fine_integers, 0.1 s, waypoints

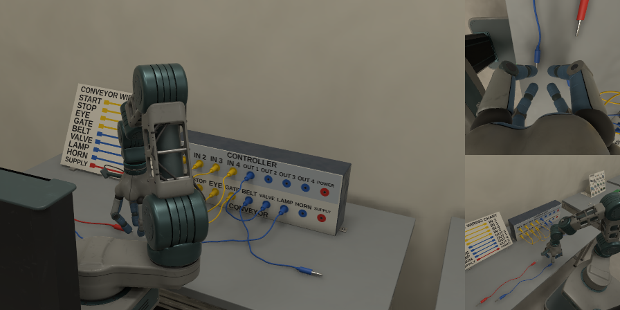R 345 69 886, 0 -3 -100, 69 -72 2, 34, tips 0 -27 158, 27 0 157, 0 26 157, -26 0 158. Base. Camera -749 -604 1625, 86 33 -38, 37 -93 5
34508,6922,88561,28913,11592,-95,3382,0,-2654,15776,2675,0,15741,0,2627,15742,-2603,0,15753,0,0,0

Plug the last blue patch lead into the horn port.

33425,9065,88353,29623,10400,42,3395,0,-2721,15791,2664,0,15746,0,2698,15764,-2643,0,15806,49,1,2
